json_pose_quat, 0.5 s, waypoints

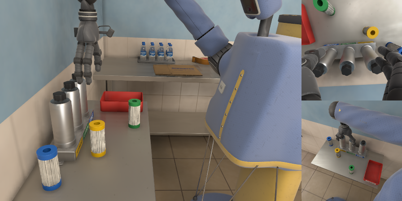R 689 -3 283, 0 -1 -100, 21 98 -1, 128, tips 0 -77 176, 15 74 178, -15 74 178. Base. Camera 583 807 511, -13 -91 -39, -99 12 5
{"arm": {"position": [0.689, -0.003, 0.283], "rotation": [0.002, -0.106, -0.994, 0.003], "gripper": 0.128, "thumb": [0.000, -0.077, 0.176], "index": [0.015, 0.074, 0.178], "middle": [-0.015, 0.074, 0.178]}, "base": [0.000, 0.000, 0.000]}

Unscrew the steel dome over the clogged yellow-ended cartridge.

{"arm": {"position": [0.718, 0.026, 0.280], "rotation": [-0.001, -0.216, -0.976, 0.004], "gripper": 0.094, "thumb": [0.000, -0.063, 0.177], "index": [0.015, 0.051, 0.178], "middle": [-0.015, 0.051, 0.178]}}
